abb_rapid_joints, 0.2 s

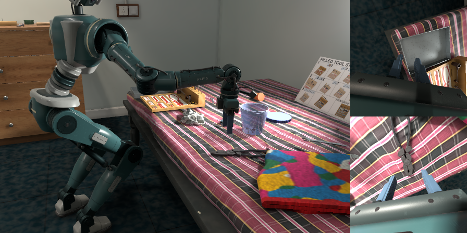R joints -14 67 33 67 63 -97 2, 278 -699 122, 0 0 -100, -58 -81 0, 60. L joints 56 69 -59 118 65 -81 85, 459 314 181, 34 0 -94, 60 -77 22, 28. Torso joints 202. Base. Camera -592 -1440 575, 60 73 -34, 77 -64 0
T_ROB_R: MoveAbsJ [-14.0,67.2,32.6,67.1,62.7,-96.6,1.8], vmax, fine, tool0;
T_ROB_R: g_MoveTo 60.4;
T_ROB_L: MoveAbsJ [56.4,68.6,-58.7,117.6,65.0,-81.0,85.4], vmax, fine, tool0;
T_ROB_L: g_MoveTo 28.5;
Set_torso [202.0];
Set_base [0.0,0.0,0.0];

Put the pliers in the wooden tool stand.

T_ROB_R: MoveAbsJ [-6.6,66.1,21.9,60.6,62.3,-90.6,0.1], vmax, fine, tool0;
T_ROB_R: g_MoveTo 52.4;
Set_base [0.0,0.2,0.0];
